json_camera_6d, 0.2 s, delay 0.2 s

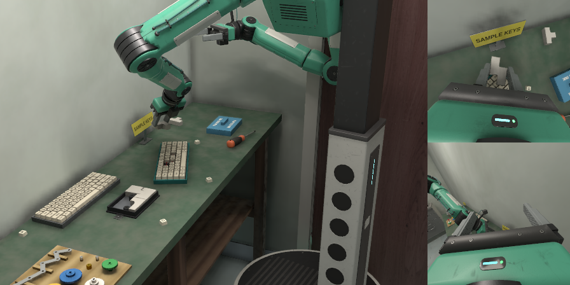R -55 -388 1950, -90 20 -39, -44 -32 84, 110. L -188 -76 1908, -35 58 74, 78 -26 57, 39. Camera 801, -1 -92 -40
{"right": {"position": [-0.055, -0.388, 1.950], "rotation": [-0.046, -0.926, -0.375, -0.437, -0.319, 0.841], "gripper": 0.110}, "left": {"position": [-0.188, -0.076, 1.908], "rotation": [-0.521, -0.775, 0.357, 0.779, -0.261, 0.570], "gripper": 0.039}}

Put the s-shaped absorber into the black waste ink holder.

{"right": {"position": [-0.055, -0.389, 1.950], "rotation": [-0.047, -0.926, -0.375, -0.437, -0.319, 0.841], "gripper": 0.110}, "left": {"position": [-0.199, -0.036, 1.816], "rotation": [-0.587, -0.750, 0.305, 0.709, -0.295, 0.641], "gripper": 0.039}}
